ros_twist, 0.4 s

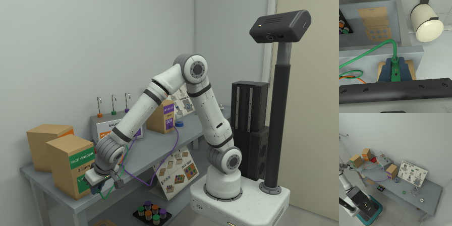R 495 -272 869, 6 -50 -86, 99 11 0, 15. Base. Camera 823 435 1370, -69 -67 -29, -69 73 -4

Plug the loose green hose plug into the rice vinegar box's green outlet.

twist: {linear: {x: 0.001, y: -0.051, z: 0.004}, angular: {x: 0.00, y: 0.00, z: 0.00}}
gripper: {position: 0.000}
cmd_vel: {linear: {x: 0.000, y: 0.000}, angular: {z: 0.000}}
